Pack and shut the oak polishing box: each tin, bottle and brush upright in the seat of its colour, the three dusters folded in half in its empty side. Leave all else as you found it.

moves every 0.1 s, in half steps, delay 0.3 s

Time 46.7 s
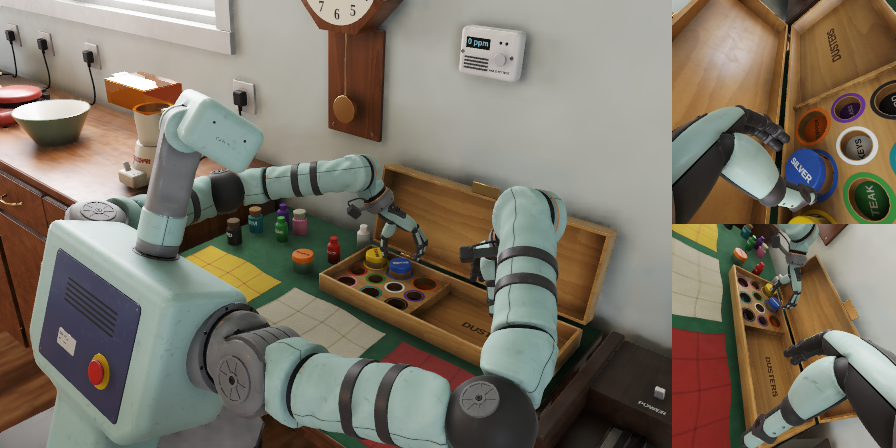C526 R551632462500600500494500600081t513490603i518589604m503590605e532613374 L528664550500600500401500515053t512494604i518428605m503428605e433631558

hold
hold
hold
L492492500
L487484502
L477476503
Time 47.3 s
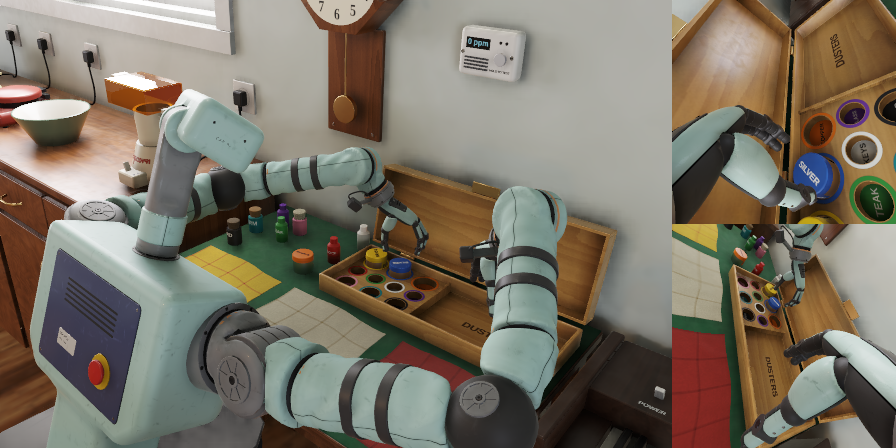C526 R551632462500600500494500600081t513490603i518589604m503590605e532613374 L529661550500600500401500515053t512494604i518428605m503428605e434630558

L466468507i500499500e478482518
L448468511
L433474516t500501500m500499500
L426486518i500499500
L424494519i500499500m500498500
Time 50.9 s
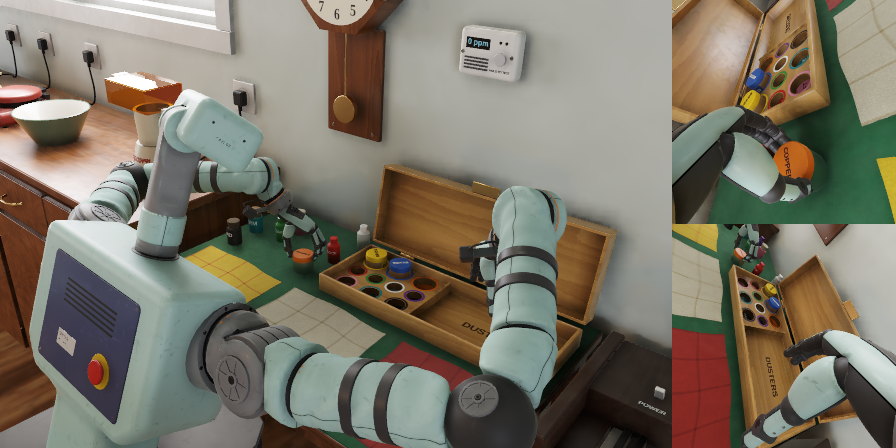C526 R551632462500600500494500600081t513490603i518589604m503590605e532613374 L475672563500600500401500516040t513486605i518434605m503433605e379634574

L499498499
L500498497
hold
hold
hold
L497492500
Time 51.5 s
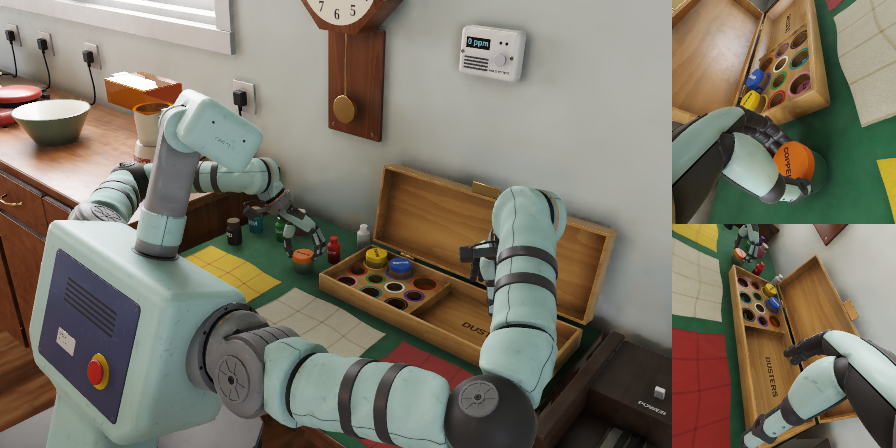C526 R551632462500600500494500600081t513490603i518589604m503590605e532613374 L475672562500600500401500516040t513487605i518435605m504434605e379634574

L497482500
L499468499
L499456499
L499440499
L504430496
L524440489
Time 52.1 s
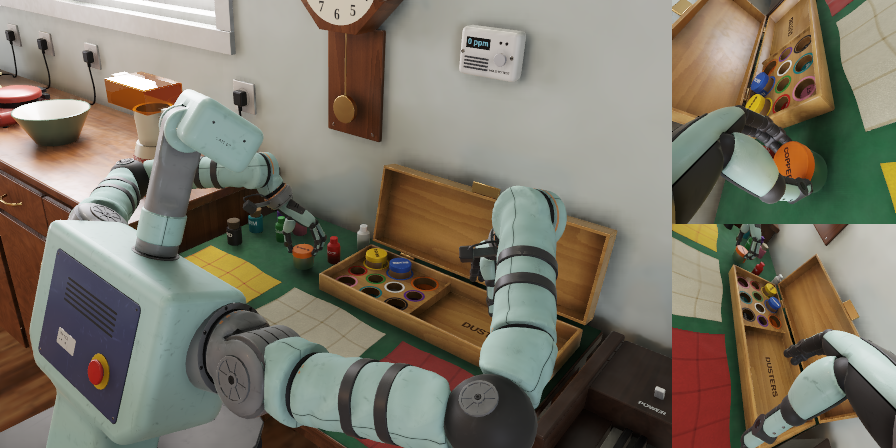C526 R551632462500600500494500600081t513490603i518589604m503590605e532613374 L475667562500600500401500516040t513487605i518435605m504434605e380632574

L545456482
L559476479
L564490476t500483497m500507499
L567496473
L567496473
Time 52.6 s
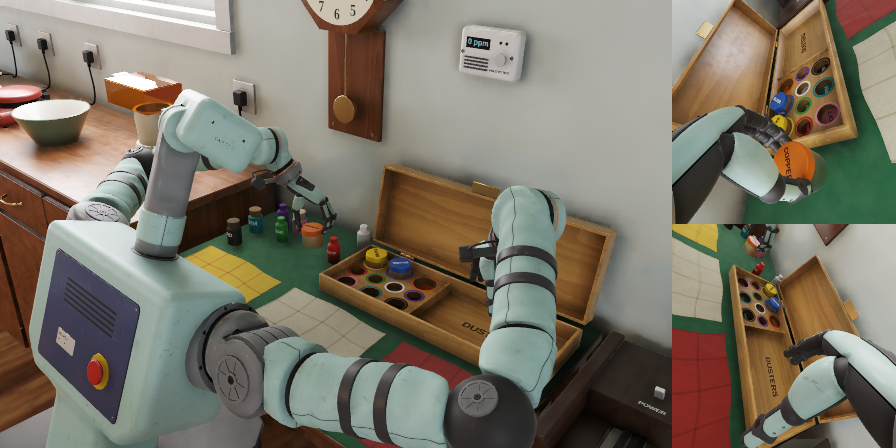C526 R551632462500600500494500600081t513490603i518589604m503590605e532613374 L482653560500600500401500516040t513487605i518435605m504434605e387626574

L567496473
L566498474
L566498474
L567498473
L567498473
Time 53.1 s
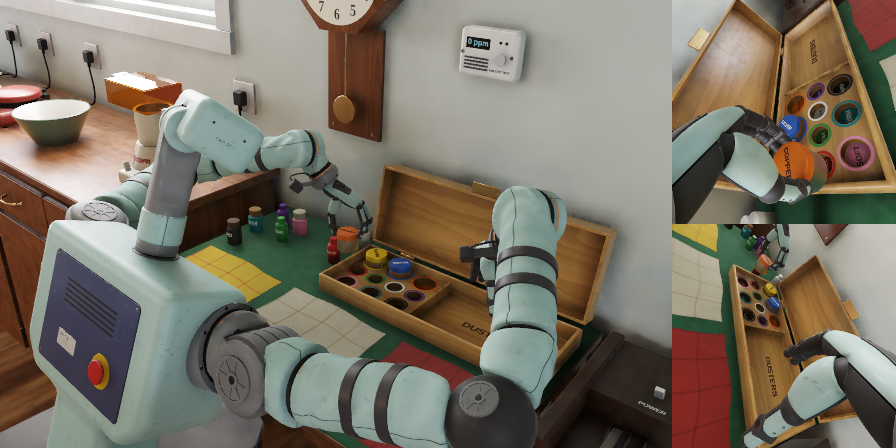C526 R551632462500600500494500600081t513490603i518589604m503590605e532613374 L501653553499600500401499516040t512487605i518435605m503434605e407626572

L567496476
L567496476
L566498474500498497500
L566496474
L564500476
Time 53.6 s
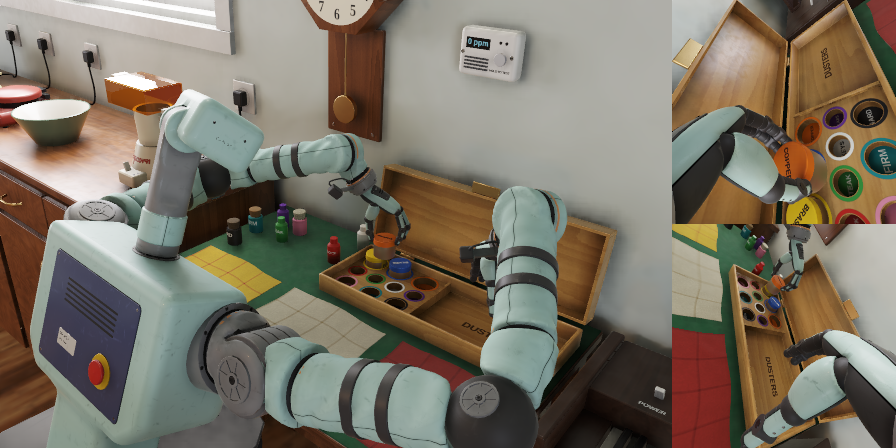C526 R551632462500600500494500600081t513490603i518589604m503590605e532613374 L521653546499600500401499516040t512487605i518435605m503434605e426625564

L557516477
L545532482
L525542491
L506542497
L496530502
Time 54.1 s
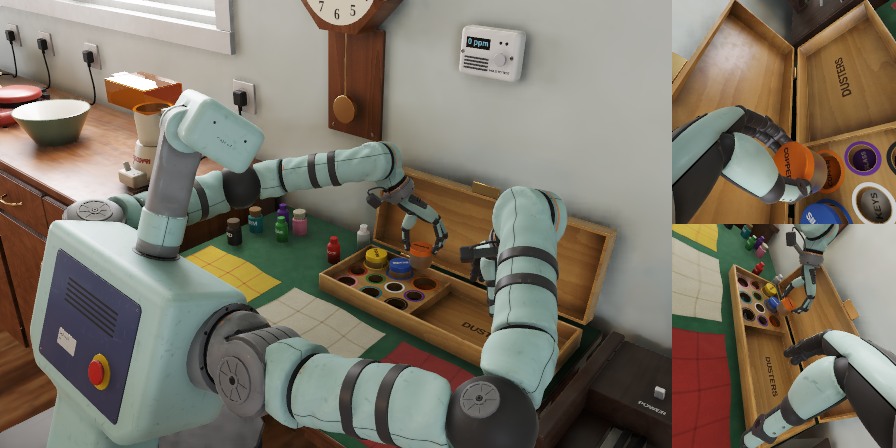C526 R551632462500600500494500600081t513490603i518589604m503590605e532613374 L539656540499600499401499515040t512487605i518435605m503434605e443625550

L494516500501500499500
L497504500
hold
hold
hold
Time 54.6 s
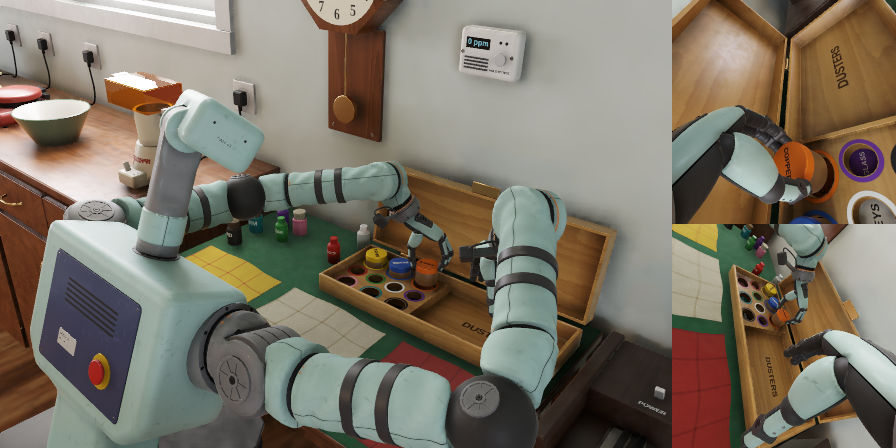C526 R551632462500600500494500600081t513490603i518589604m503590605e532613374 L541665539500600500401500515040t512487605i518435605m503434605e445630547

hold
Lt502483497i499510499
L494496500
hold
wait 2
L494498497
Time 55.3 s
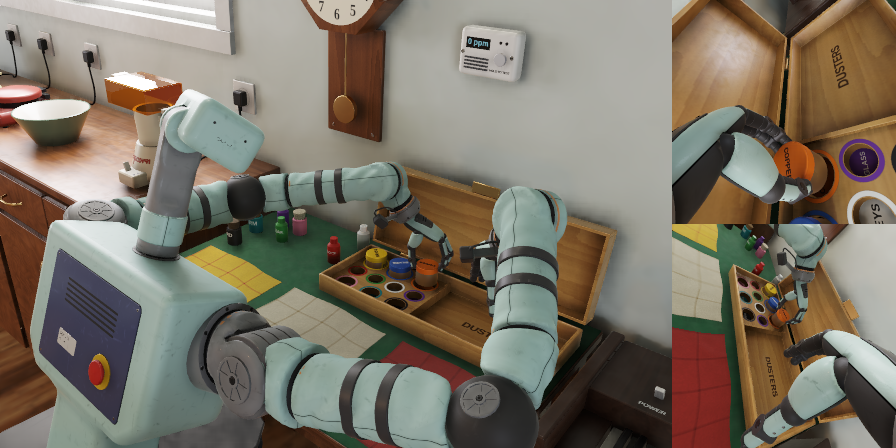C526 R551632462500600500494500600081t513490603i518589604m503590605e532613374 L541665540500600500401500515040t513487605i518435605m503434605e445630547

L493502496
L493506499
L494506500
L496506499
L496506499
L497508500
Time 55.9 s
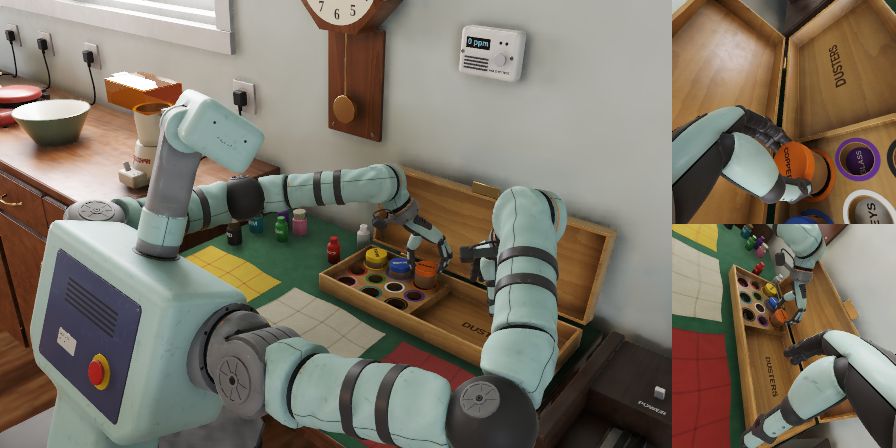C526 R551632462500600500494500600081t513490603i518589604m503590605e532613374 L540666539500600500401500515040t513487605i518435605m503434605e445631548

L497506500
L496506499
L496506499
L496504499
hold
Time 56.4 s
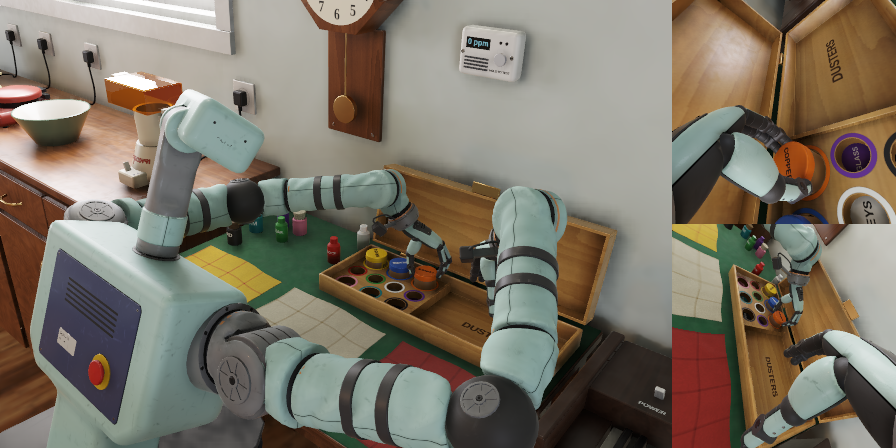C526 R551632462500600500494500600081t513490603i518589604m503590605e532613374 L540669539500600500401500515040t513487605i518435605m503434605e444632548

hold
Lt500487498i500508499m500505499
Lt500496500i500503500m500502500
L497498500t500501500i500499500m500499500
Lt500501500i500499500m500499500
Lt500502500i500498500m500498500
Lt500502500i500497500m500497500
Lt500505500i500494500m500495500
Li500495500m500496500
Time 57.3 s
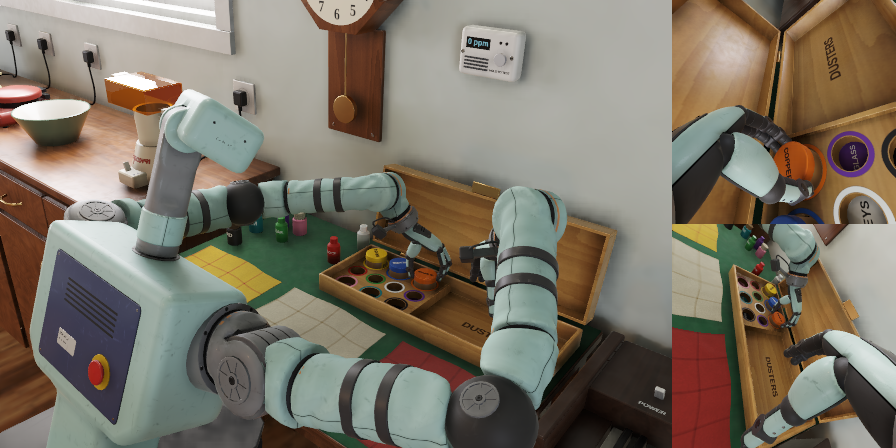C526 R551632462500600500494500600081t513490603i518589604m503590605e532613374 L540670539500600500401500515043t513489605i518433606m503432605e444633548

Li500497500
Lt500501500
hold
L496492499
L496484499
L497474500
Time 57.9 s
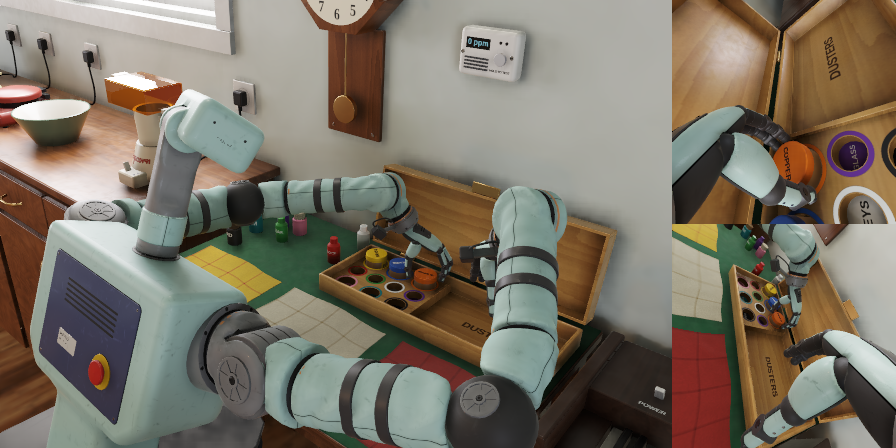C526 R551632462500600500494500600081t513490603i518589604m503590605e532613374 L540670539500600500401500515053t513494605i518428606m503428605e444633548

L497468500
L496464499
L494464500
L497472500
L497480500e505486494
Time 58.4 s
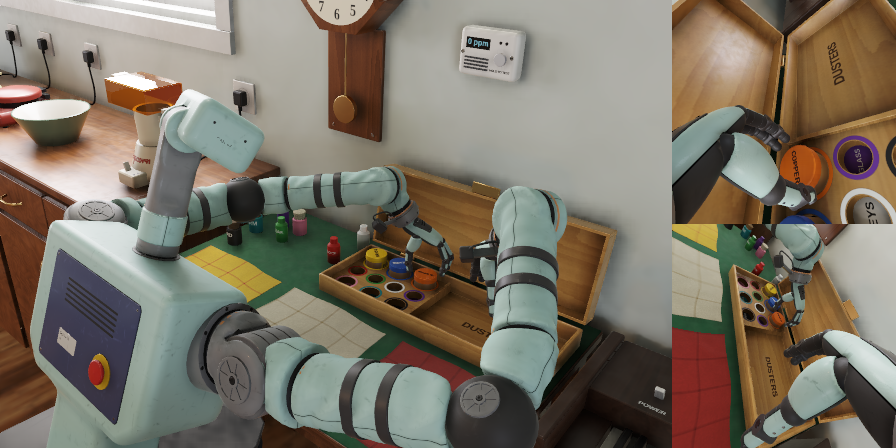C526 R551632462500600500494500600081t513490603i518589604m503590605e532613374 L541666539500600500401500515053t513494605i518428606m503428605e445631548

hold
L496494499
hold
hold
L493492502
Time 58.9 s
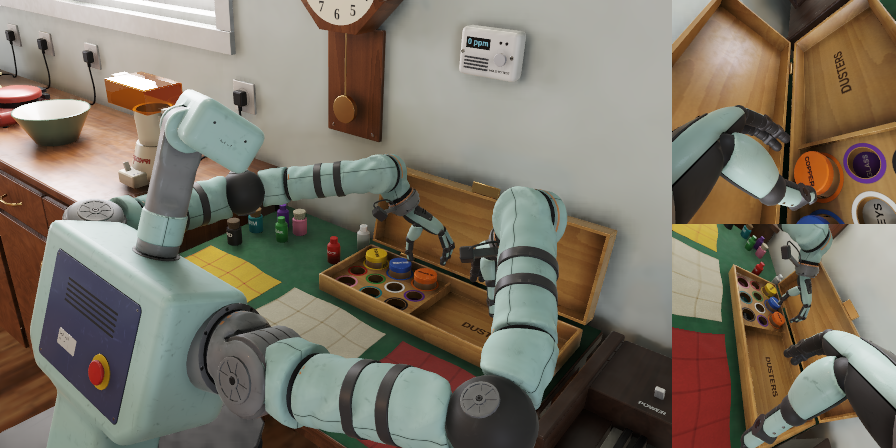C526 R551632462500600500494500600081t513490603i518589604m503590605e532613374 L540661539500600500401500515053t513494605i518428606m503428605e445627548

L487484505
L478476512
L468470519t500499500i500501500m500501500
L454470531t500496500i500502500m500502500
L440476540t500499500i500501500
L433486544t500498500i500501500
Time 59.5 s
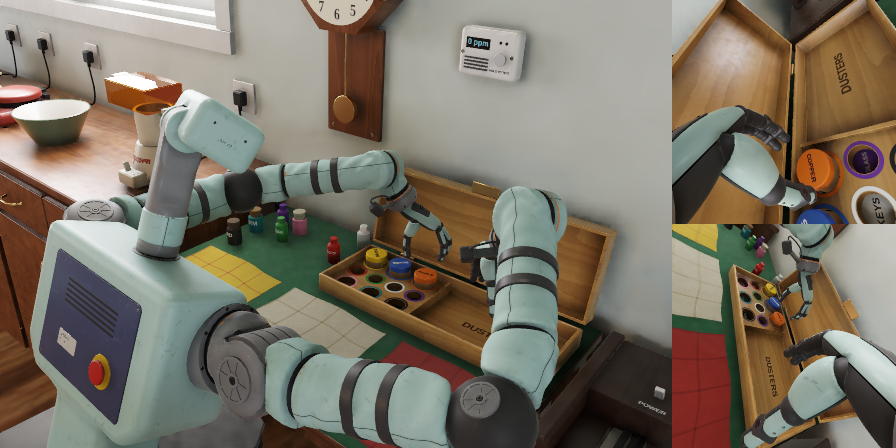C526 R551632462500600500494500600081t513490603i518589604m503590605e532613374 L538658541500600500401500515053t513494605i518428606m503428605e443626550

L432494546499500501500t500493499i500505499m500503499
L432496546t500500499i500500499m500501500
L432496546t500495500i500503500m500503500
L432498546t500502500i500499500m501500500
L431498547t500501500i500501500m500501500
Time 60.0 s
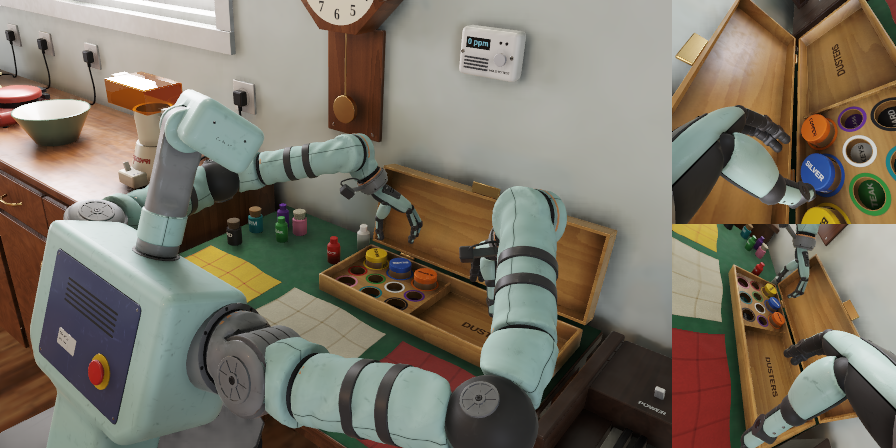C526 R551632462500600500494500600081t513490603i518589604m503590605e532613374 L523654551500600500401500515048t513490605i518430605m503430605e429626562

L432498546
L433500547t500499500
L435506546t500499500i500501500m500501500e442502517
L440518540
L458542527
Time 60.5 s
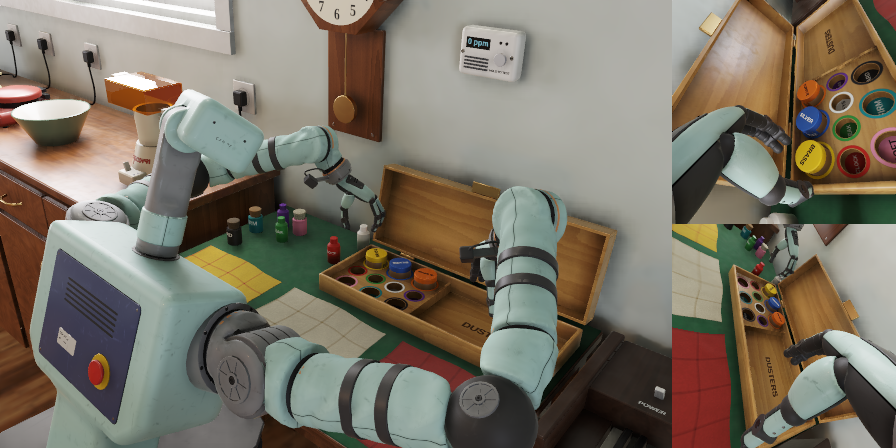C526 R551632462500600500494500600081t513490603i518589604m503590605e532613374 L505654563500600500401500515045t513489604i518432605m503432605e411628570

L479562513
L492560506
L497548500
L497532497
L496518499
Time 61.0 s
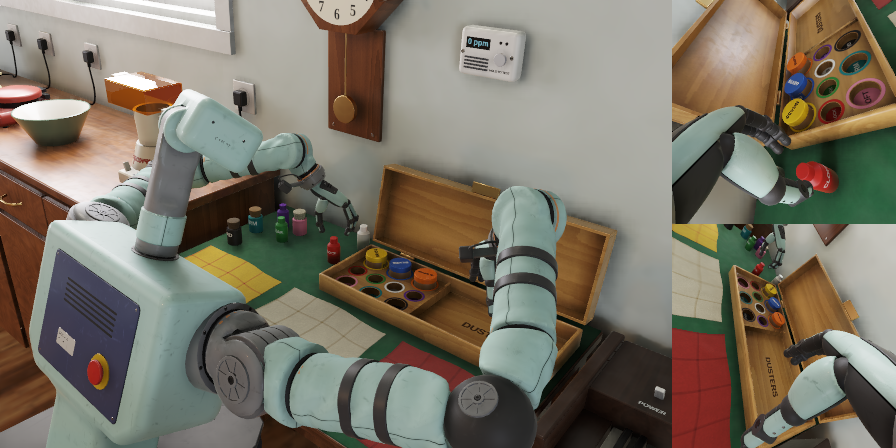C526 R551632462500600500494500600081t513490603i518589604m503590605e532613374 L492663572500600500401500515043t513489604i518433605m503432605e398633573

hold
L499500499
Lt500498500i500503500m500503500
Lt500492500i500508500m500508500
Lt500488500i500512500m500512500
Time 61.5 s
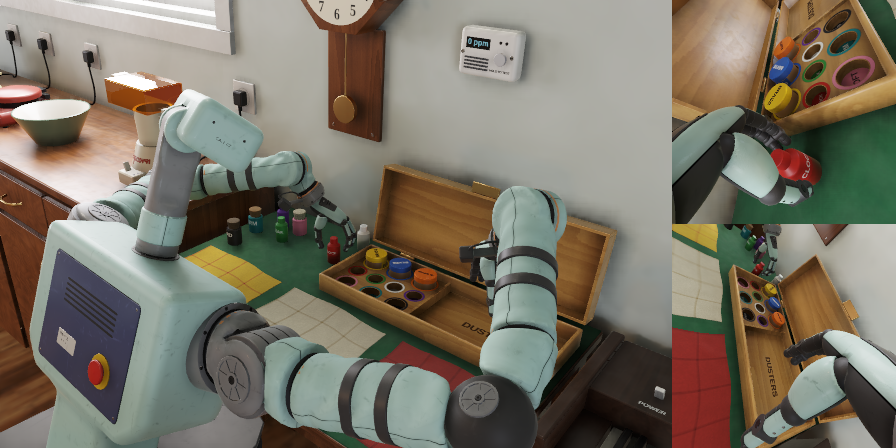C526 R551632462500600500494500600081t513490603i518589604m503590605e532613374 L492671572500600500401500515043t513489604i518433605m503432605e397637573

Lt500489500i500511500m500512500
Lt500491500i500504500m500505500
Lt500501500i500499500m500501500
Lt500495498i500502499m500501498
Lt501490497i500507498m500504498
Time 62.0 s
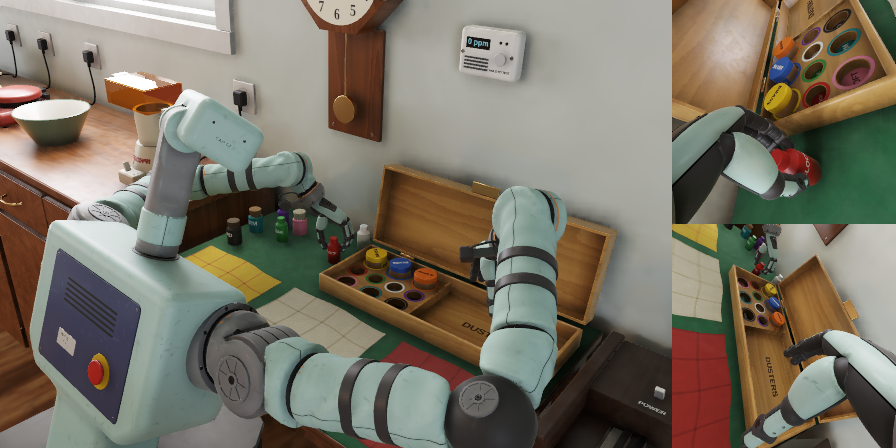C526 R551632462500600500494500600081t513490603i518589604m503590605e532613374 L492671572500600500401500515025t513480605i518442605m503442606e397637573

Lt501487497i499508498m500505498
hold
Lt501488497i499508498m501506498
Lt500492498i500505499m501504499
hold
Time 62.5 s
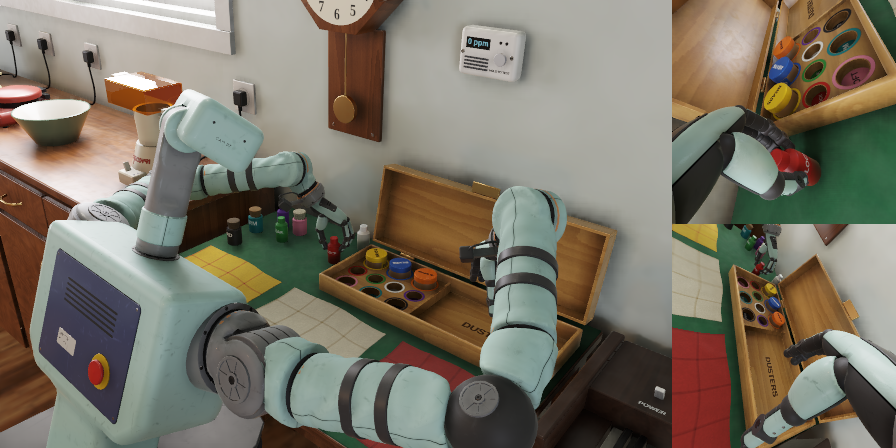C526 R551632462500600500494500600081t513490603i518589604m503590605e532613374 L492672572500600500401500515023t513479604i518443605m503443605e397637573

hold
hold
hold
L500496500
hold
hold
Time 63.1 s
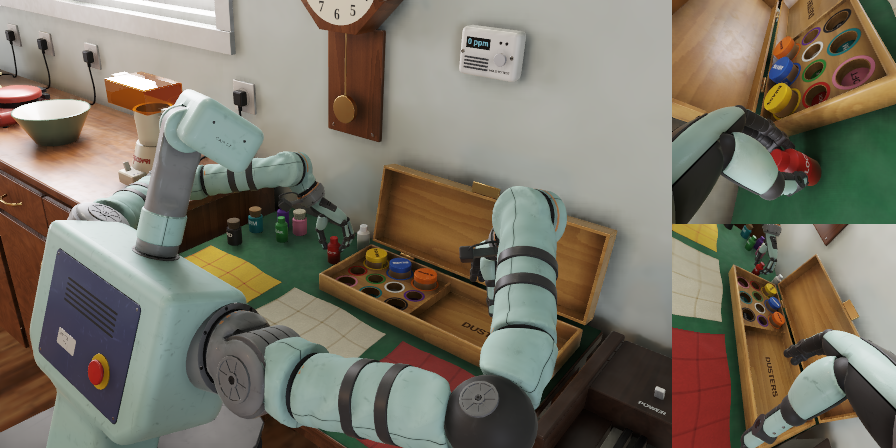C526 R551632462500600500494500600081t513490603i518589604m503590605e532613374 L492672572500600500401500515024t513479604i518443605m504443605e397637573

hold
L497490497
L496484499
L497472500
L499458499
L500444494
